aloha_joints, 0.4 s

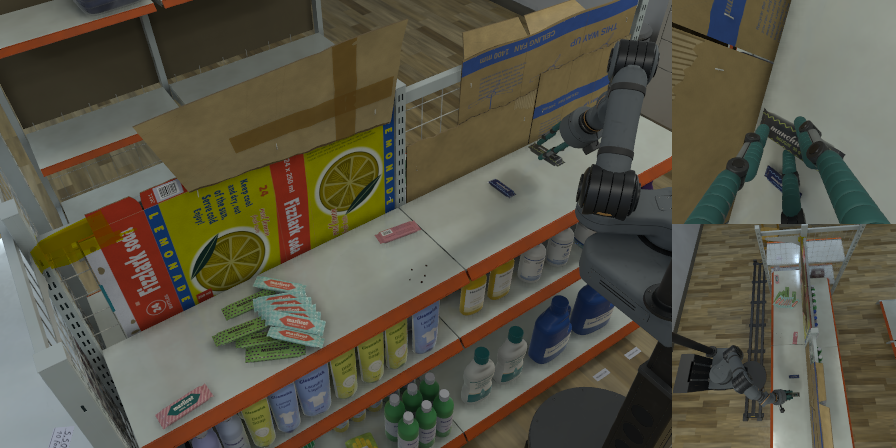R joints -51 102 46 108 81 33 66, 564 -162 98, 60 0 -80, -39 -87 -30, 38. Torso joints 869. Base. Camera -413 1049 1227, 65 -33 -69, -51 -86 -7
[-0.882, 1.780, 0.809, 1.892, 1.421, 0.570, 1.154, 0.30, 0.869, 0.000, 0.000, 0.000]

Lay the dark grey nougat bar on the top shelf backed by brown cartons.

[-0.902, 1.774, 0.971, 1.769, 1.521, 0.559, 1.074, 0.29, 0.869, 0.000, -0.001, 0.000]
